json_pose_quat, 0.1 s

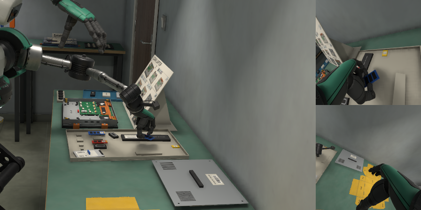R 438 -196 444, 0 0 -100, 100 0 0, 96, tips 15 -12 123, 21 106 124, 4 106 125, -13 107 122, -28 104 102. L 612 204 40, 0 0 -100, -46 -89 0, 15, tips 17 -26 107, 17 -67 108, 6 -44 65, -10 -42 57, -22 -41 52. Base. Camera 729 -1482 658, -4 96 -27, 99 7 8
{"right": {"position": [0.438, -0.196, 0.444], "rotation": [0.000, 0.707, 0.707, 0.000], "gripper": 0.096, "thumb": [0.015, -0.012, 0.123], "index": [0.021, 0.106, 0.124], "middle": [0.004, 0.106, 0.125], "ring": [-0.013, 0.107, 0.122], "little": [-0.028, 0.104, 0.102]}, "left": {"position": [0.612, 0.204, 0.040], "rotation": [0.000, 0.971, -0.238, -0.002], "gripper": 0.015, "thumb": [0.017, -0.026, 0.107], "index": [0.017, -0.067, 0.108], "middle": [0.006, -0.044, 0.065], "ring": [-0.010, -0.042, 0.057], "little": [-0.022, -0.041, 0.052]}, "base": [0.000, 0.000, 0.000]}

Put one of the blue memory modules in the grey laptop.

{"right": {"position": [0.438, -0.195, 0.444]}, "left": {"position": [0.587, 0.237, 0.057], "rotation": [0.000, 0.947, -0.322, -0.002], "gripper": 0.000, "thumb": [0.017, -0.029, 0.105], "index": [0.018, -0.062, 0.106], "middle": [0.006, -0.045, 0.065], "little": [-0.021, -0.041, 0.052]}}
